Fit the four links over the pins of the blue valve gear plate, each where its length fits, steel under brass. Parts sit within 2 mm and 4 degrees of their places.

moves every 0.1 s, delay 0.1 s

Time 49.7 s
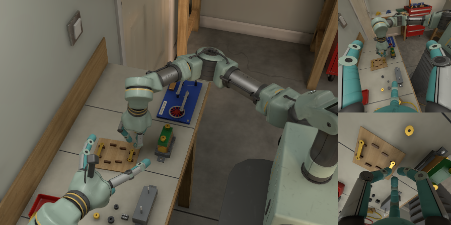C548 R473772463493600502598508482016t500484647i514508646m486508647e532725504 L470706393540534585587457476142t500582647i571459647m429459647e480739313

R498517495499500497500
hold
hold
R501500500
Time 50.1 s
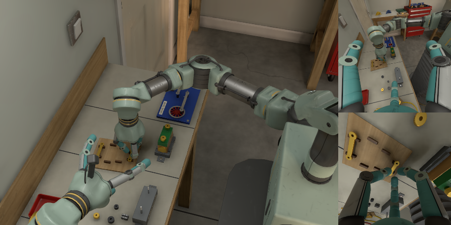C548 R471779459500600500598500482016t500484647i514508646m486508647e528729500 L470706393540534585587458476142t500582647i571459647m429459647e480740313

hold
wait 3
R502499501
hold
hold
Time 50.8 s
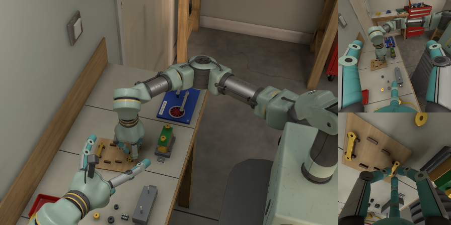C548 R471780459500600500598500482016t500484647i514508646m486508647e528729500 L470706393540534585587457476142t500582647i571459647m429459647e480740313

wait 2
R501500500
R501502500
R501504500
R502505500
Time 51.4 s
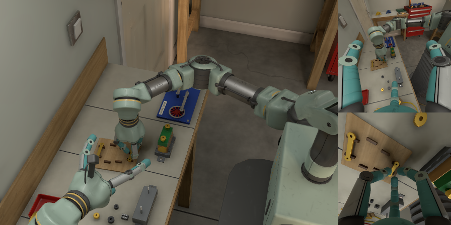C548 R471780460500600500598500482016t500484647i514508646m486508647e529729500 L470706393540534585587457476142t500582647i571459647m429459647e480740313

R502505500
R502505500
R501504500
hold
